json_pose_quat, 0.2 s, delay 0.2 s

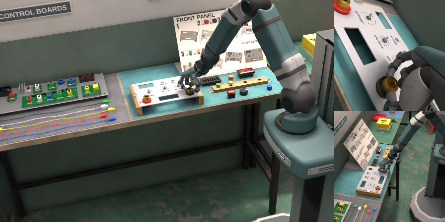R 300 -478 58, 0 1 -100, 42 -91 -1, 6, tips 8 33 107, 24 65 108, 6 44 72. Base. Camera 742 1171 1117, -16 -81 -56, -97 24 -6
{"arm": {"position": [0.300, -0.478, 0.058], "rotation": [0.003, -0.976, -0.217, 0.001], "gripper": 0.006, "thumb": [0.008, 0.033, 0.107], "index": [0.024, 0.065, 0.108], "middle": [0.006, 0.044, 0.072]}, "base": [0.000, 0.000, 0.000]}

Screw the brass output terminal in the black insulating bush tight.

{"arm": {"position": [0.299, -0.479, 0.057], "rotation": [0.004, -0.977, -0.215, 0.001], "gripper": 0.000, "thumb": [0.018, 0.029, 0.106], "index": [0.017, 0.067, 0.107]}}
